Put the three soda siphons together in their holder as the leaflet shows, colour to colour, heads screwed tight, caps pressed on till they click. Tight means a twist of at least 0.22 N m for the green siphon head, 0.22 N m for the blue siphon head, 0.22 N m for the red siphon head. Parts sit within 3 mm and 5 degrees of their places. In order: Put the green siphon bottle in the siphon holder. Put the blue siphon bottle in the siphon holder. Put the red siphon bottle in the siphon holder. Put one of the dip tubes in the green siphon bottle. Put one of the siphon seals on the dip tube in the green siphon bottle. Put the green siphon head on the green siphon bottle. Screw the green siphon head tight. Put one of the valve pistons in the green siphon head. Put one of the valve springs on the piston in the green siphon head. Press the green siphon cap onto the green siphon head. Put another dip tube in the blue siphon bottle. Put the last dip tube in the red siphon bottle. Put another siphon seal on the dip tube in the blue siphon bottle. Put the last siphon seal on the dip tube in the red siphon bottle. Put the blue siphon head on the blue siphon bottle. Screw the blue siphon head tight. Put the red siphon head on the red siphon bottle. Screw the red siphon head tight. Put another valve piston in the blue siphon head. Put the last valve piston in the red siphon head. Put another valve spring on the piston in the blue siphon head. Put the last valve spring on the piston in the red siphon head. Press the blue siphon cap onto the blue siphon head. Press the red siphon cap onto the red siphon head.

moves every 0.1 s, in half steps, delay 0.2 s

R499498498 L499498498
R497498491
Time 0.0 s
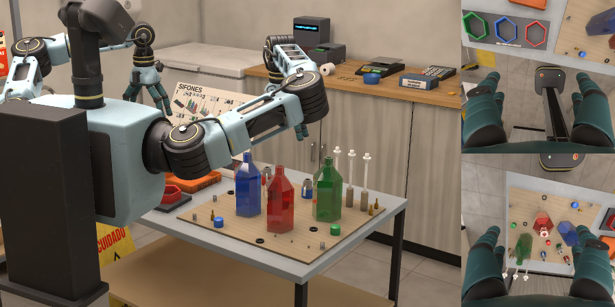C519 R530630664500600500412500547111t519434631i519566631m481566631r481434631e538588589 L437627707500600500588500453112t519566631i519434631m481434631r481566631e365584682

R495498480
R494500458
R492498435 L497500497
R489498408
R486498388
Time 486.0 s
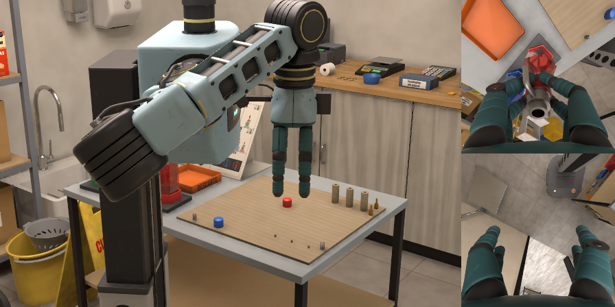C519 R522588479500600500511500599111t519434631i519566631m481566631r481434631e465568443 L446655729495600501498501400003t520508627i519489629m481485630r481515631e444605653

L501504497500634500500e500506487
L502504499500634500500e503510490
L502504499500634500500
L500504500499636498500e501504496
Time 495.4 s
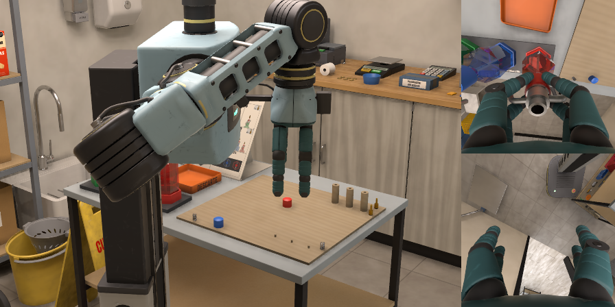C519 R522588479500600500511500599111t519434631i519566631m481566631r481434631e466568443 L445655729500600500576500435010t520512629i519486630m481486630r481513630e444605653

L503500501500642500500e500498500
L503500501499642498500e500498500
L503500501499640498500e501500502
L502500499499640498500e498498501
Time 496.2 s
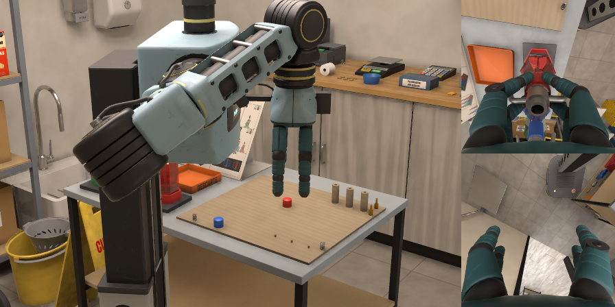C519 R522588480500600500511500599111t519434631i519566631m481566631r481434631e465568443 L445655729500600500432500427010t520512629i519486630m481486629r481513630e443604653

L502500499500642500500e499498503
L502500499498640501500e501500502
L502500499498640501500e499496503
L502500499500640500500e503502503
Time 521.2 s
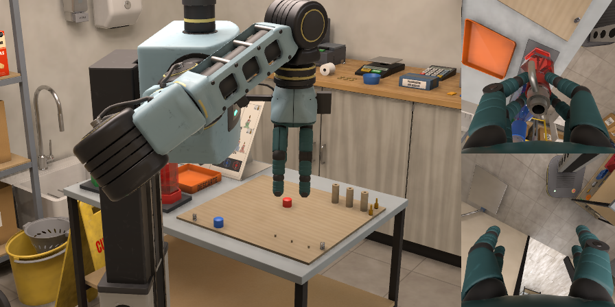C519 R522588479500600500511500599111t519434631i519566631m481566631r481434631e465568443 L445656729501600500478500402016t518516632i519484631m481480632r481519632e453614655

Lt500487495i500518492m500523491r500478491
Lt500477489i500531482m500535481r500465481
Lt500478488i500532481m500536479r500464479
L502498499501504502500r500465479
L502498499500516500500m500535479r500465479
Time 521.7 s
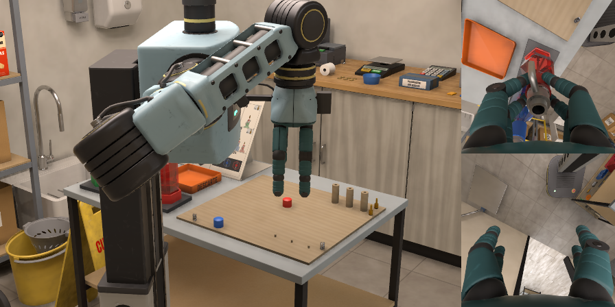C519 R522588480500600500511500599111t519434631i519566631m481566631r481434631e465568443 L445656729500600499478500402008t519512630i519488630m481484631r481516631e453614655

L502500499500534500500t499481489i500531480m500535478r500464478
L502500499500562500500t499480489r500463477
L502500499500588500500i500532479m500535477r500463476
L502500499500606500500t498479489i500533478m500536477
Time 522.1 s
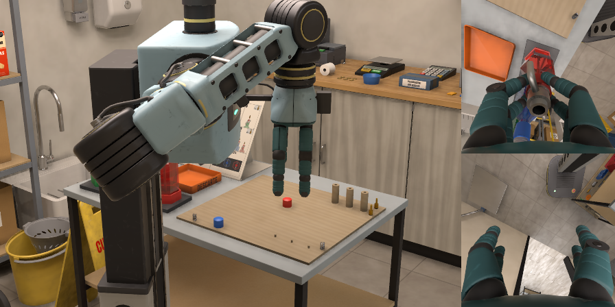C519 R522588480500600500511500599111t519434631i519566631m481566631r481434631e465568443 L445656729500600500462500407007t520511629i519488630m481486630r481516631e452613654

L502500499499612498500t498477486i500536473m500539472r500459471
L502500499499614498500t498474484i500539470m500541469r500457467
L500498500499614498500
L500498500500614500500r500458468
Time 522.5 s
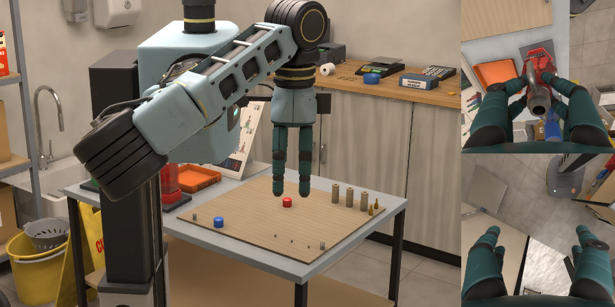C519 R522588479500600500511500599111t519434631i519566631m481566631r481434631e465568443 L445657729500600500420500440006t520511629i519488629m481486630r481515630e449610653

L502498499500610500500
L502498499500594500500
L502498499500570500500
L500498500500542500500
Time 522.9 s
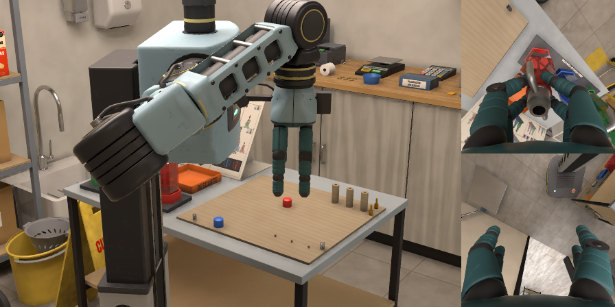C519 R522588480500600500511500599111t519434631i519566631m481566631r481434631e465568443 L445657729500600500400500500006t520511629i519489629m481487630r481515630e445605653

hold
hold
hold
hold
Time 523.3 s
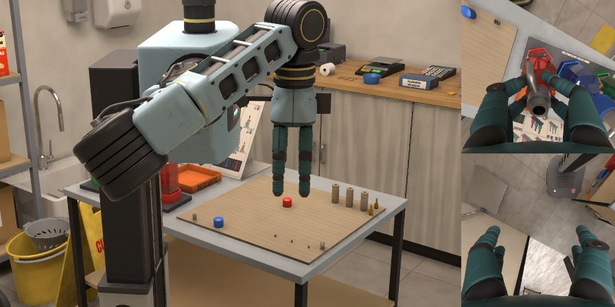C519 R522588480500600500511500599111t519434631i519566631m481566631r481434631e465568443 L445657729500600500403501525006t520511629i519489629m481487630r481515630e443603653

L502498499500516500500e506510500
L502498499500530500500e511514500
L502500499500542500500
L503500501501546502500
L502502499501548502500t497475485i501538470m501540469r501458468
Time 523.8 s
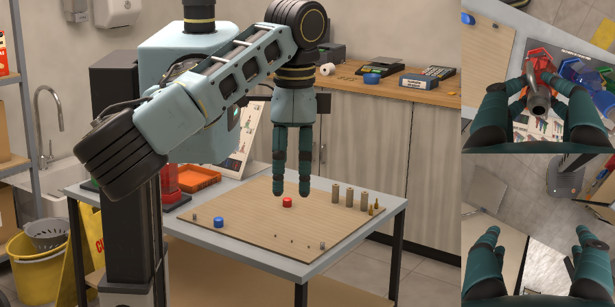C519 R522588480500600500511500599111t519434631i519566631m481566631r481434631e465568443 L445657729501600500407501537006t520511629i519489629m481487630r481515630e444605653

L502500499500548500500i501538470m501540469r501458468
L502500499500548500500i501538470m501540469r501458468e500502500
L503500501500548500500i502538470m502540469r501458468e507510502
L503500501500548500500i502538470m502540469r502458468
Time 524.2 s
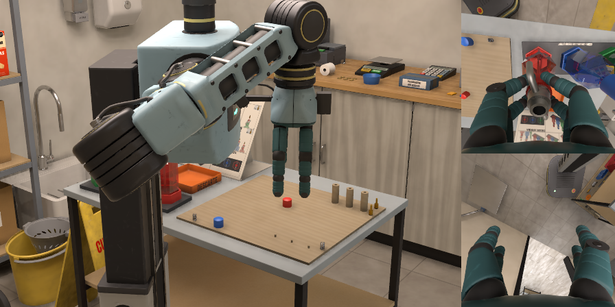C519 R522588479500600500511500599111t519434631i519566631m481566631r481434631e465568443 L445657729500600500419500558006t520511629i519489629m481487630r481515630e443604653

L503500501500548500500i502538470m502540469r502458467
L503500501500548500500i502538470m502539469r502457467
L501500502500546500500i502539470m502539470r502457467
L501500502500534500500t496476485i502539470m502538470r502457467
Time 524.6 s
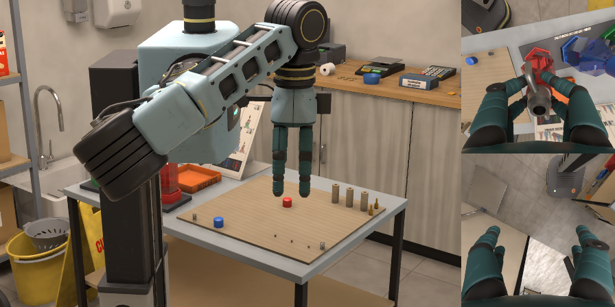C519 R522588479500600500511500599111t519434631i519566631m481566631r481434631e465568443 L445657729501600500437501577006t521510629i519488629m481488630r481515630e444604653

Lt496477486i502539470m502538470r502458468
Li502539470m502539470r502457468
Li502539470m502539470r502457468
L503500503501504502500t495479487i502539470m502539470r502457468
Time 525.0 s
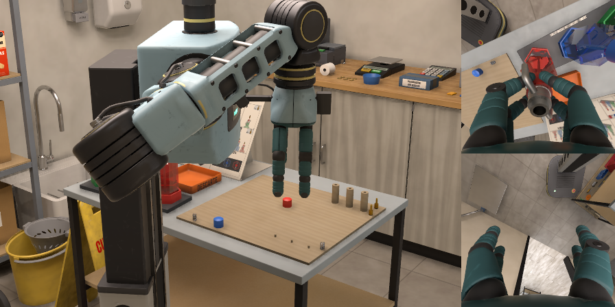C519 R522588479500600500511500599111t519434631i519566631m481566631r481434631e465568443 L445657729501600500450501587004t521508628i519488629m481488630r481515630e443603653

Li502539470m502538470r502457467
Li502539470m502538470r502457467
Li503539470m503538470r503457467
Lt498489494i502522488m502522488r502475487
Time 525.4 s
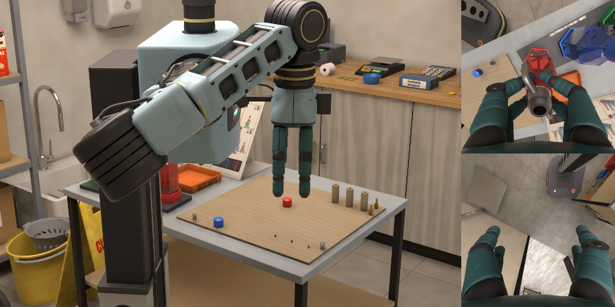C519 R522588479500600500511500599111t519434631i519566631m481566631r481434631e465568443 L445657729500600500450500587004t521508628i519488629m481488630r481515630e443603653

Lt501500500i500500501m500500501r500500501
Lt500502500i500498500m500498500r500502500
Lt499504500i500497500m500496500r500504500
L501502502t499513501i500490500m500489500r500509499
Lt497520502i500484500m500484500r500514499
Lt497522502i500487501m500485501r500515500
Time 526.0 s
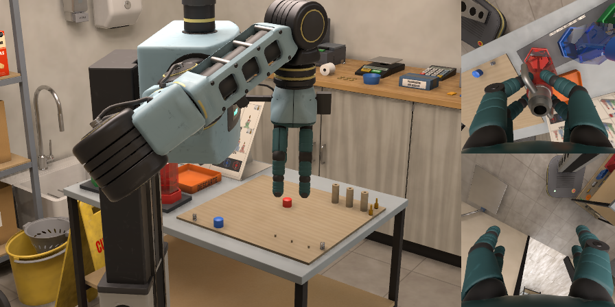C519 R522588479500600500511500599111t519434631i519566631m481566631r481434631e465568443 L445657729500600500451500587010t522511628i519485630m481485630r481520631e443603653

Lt497511501i500493500m500492500r500505500
Lt498502500m500498500r500499500
Lt499497500i500499500
hold
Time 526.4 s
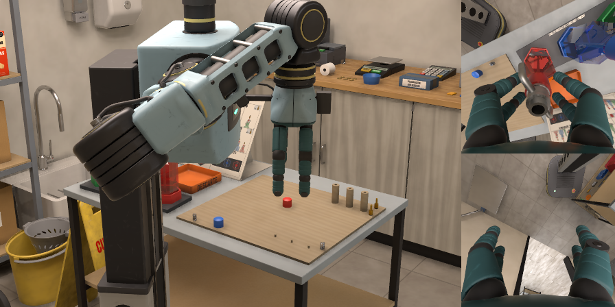C519 R522588480500600500511500599111t519434631i519566631m481566631r481434631e465568443 L445657729500600500452500588044t519532631i519471631m481470631r481532631e443603653

hold
L503494501
L502486499
L502470499
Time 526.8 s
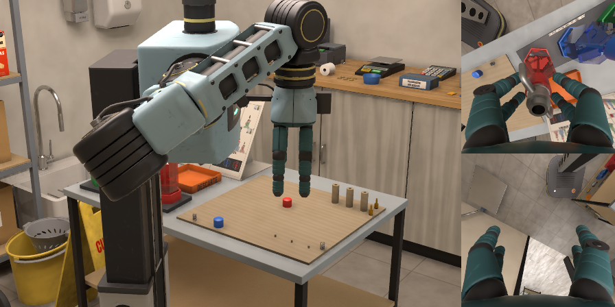C519 R522588480500600500511500599111t519434631i519566631m481566631r481434631e465568443 L445657729500600500452500588042t518529631i519471631m481471631r481529631e443603653

L502452499
L504434499500494500500
L510422499500484500500e494484506
L515424495498470501500
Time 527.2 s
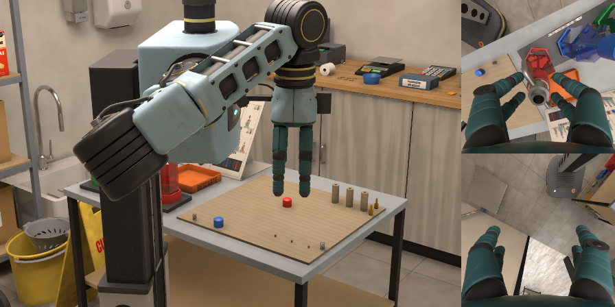C519 R522588480500600500511500599111t519434631i519566631m481566631r481434631e465568443 L446650729500600500451500587042t518529631i519471631m481471631r481529631e441601653

L525436493498454501500
L535454490498438501500
L540474486498424501500
L543488483498418501500
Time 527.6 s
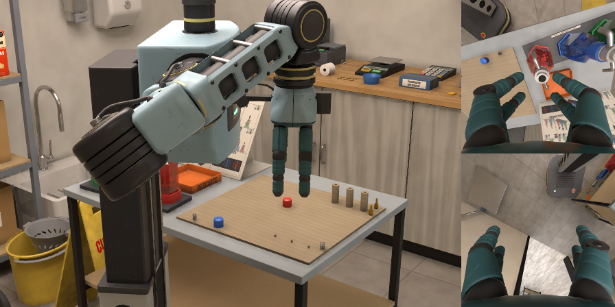C519 R522588479500600500511500599111t519434631i519566631m481566631r481434631e465568443 L449639728499600500433500574042t518529631i519471631m481471631r481529631e441600654

L545496482497414499500
L546500480497414499500
L548502479497414499500
L549504477498414501500e520530495
